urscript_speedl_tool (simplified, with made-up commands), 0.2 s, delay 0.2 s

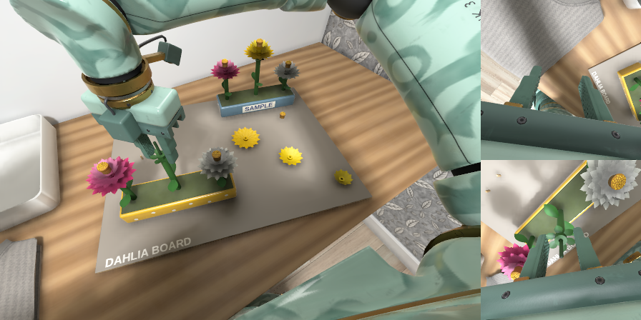R -138 270 211, 0 100 -1, 97 0 -25, 34. L -399 195 -18, 0 100 0, 47 0 88, 52. Base. Head -24 54. Camera 1226, 0 81 59, 100 0 0

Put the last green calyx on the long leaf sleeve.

right: speedl(in_tool([0.001, 0.001, 0.002, 0.00, 0.00, 0.00]), a=5)
right: rq_move(141)
left: speedl(in_tool([0.000, 0.000, 0.000, 0.00, 0.00, 0.00]), a=5)
left: rq_move(135)
set_base([0.000, 0.000, 0.00])
set_head([0.00, 0.00])
